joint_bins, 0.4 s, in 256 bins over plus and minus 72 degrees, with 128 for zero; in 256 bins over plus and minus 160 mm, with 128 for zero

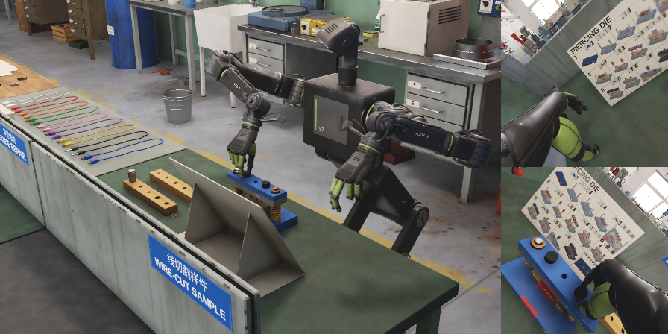R joints 119 32 -111 122 70 -62 81, 436 -47 145, 0 1 -100, 95 30 0, 10, tips 15 30 124, 16 66 125, 6 45 63, -10 42 56, -22 41 51. L joints 96 84 -73 114 81 -79 30, 438 395 210, 0 0 -100, -100 -1 0, 68, tips 15 -5 124, 24 -88 126, 6 -89 125, -10 -40 66, -21 -39 59. Torso joints 371. Base. Camera 1504 1344 939, -56 -72 -41, -78 63 -3

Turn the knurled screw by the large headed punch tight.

128 102 130 114 145 84 199 0 128 128 128 128 128 128 128 128 128 128 128 128 128 128 128 128 128 128 128 128 128 128 180 128 128 128 128 128 128 128 128 128 128 128 128 128 128 128 128 128 128 128
